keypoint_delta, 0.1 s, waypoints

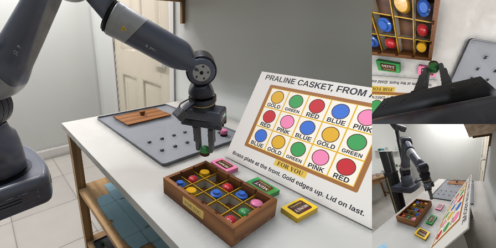R 54 305 661, 8 98 16, -90 1 44, 27. Base. Camera 393, 0 34 94, 100 -1 0

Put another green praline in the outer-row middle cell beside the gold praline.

R493497447497499499508499499 B500500500
